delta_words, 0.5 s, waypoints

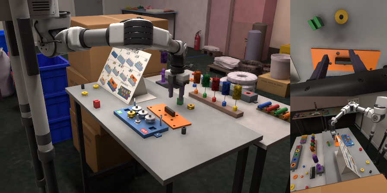R 144 472 1153, -1 100 0, 67 1 -74, 51. Base. Camera 550, 0 38 93, 100 0 0

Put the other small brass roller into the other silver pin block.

R right 79 down 30 away 38 cw 2 tipright 1
